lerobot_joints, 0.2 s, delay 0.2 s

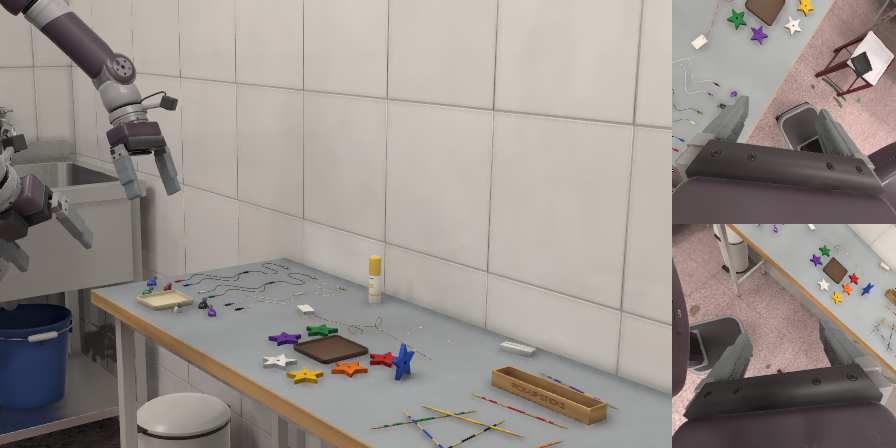R joints 46 -12 19 145 57 54 4, 273 -193 250, 41 55 -73, 91 -20 36, 94. L joints 10 -1 5 131 38 35 105, 382 170 271, 32 -30 -90, -58 -81 7, 94. Torso joints 702. Base. Camera 548 -1565 569, 9 97 -21, 100 -9 0
{"right_j1.pos": 45.6, "right_j2.pos": -12.0, "right_j3.pos": 19.1, "right_j4.pos": 144.6, "right_j5.pos": 56.7, "right_j6.pos": 53.7, "right_j7.pos": 4.2, "right_grip.pos": 100, "left_j1.pos": 10.4, "left_j2.pos": -0.7, "left_j3.pos": 5.3, "left_j4.pos": 130.7, "left_j5.pos": 37.9, "left_j6.pos": 35.1, "left_j7.pos": 105.0, "left_grip.pos": 100, "t1.pos": 701.8, "forward.pos": 0.0, "left.pos": 0.0, "turn_left.pos": 0.0}

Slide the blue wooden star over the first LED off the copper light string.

{"right_j1.pos": 45.3, "right_j2.pos": -11.9, "right_j3.pos": 19.1, "right_j4.pos": 144.4, "right_j5.pos": 56.9, "right_j6.pos": 53.5, "right_j7.pos": 4.4, "right_grip.pos": 100, "left_j1.pos": 10.4, "left_j2.pos": -0.5, "left_j3.pos": 5.3, "left_j4.pos": 130.5, "left_j5.pos": 37.9, "left_j6.pos": 35.1, "left_j7.pos": 105.1, "left_grip.pos": 100, "t1.pos": 701.8, "forward.pos": 62.9, "left.pos": -36.1, "turn_left.pos": 4.3}
